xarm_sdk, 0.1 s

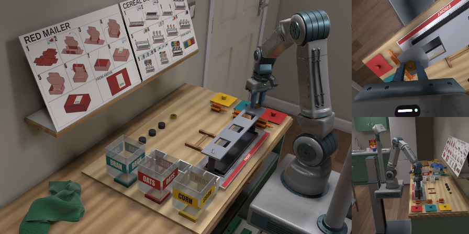R 368 -246 159, 0 0 -100, 47 88 0, 29. Base. Camera -115 1111 967, 46 -71 -54, -82 -57 4
arm.set_servo_cartesian([368.0, -246.2, 158.5, -179.9, 0.0, 151.9])
arm.set_gripper_position(224)
base.move(0.0, 0.0, 0.0)

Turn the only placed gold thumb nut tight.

arm.set_servo_cartesian([368.1, -246.1, 158.4, -179.9, 0.0, 152.4])
arm.set_gripper_position(317)
base.move(-0.1, 0.0, 0.0)
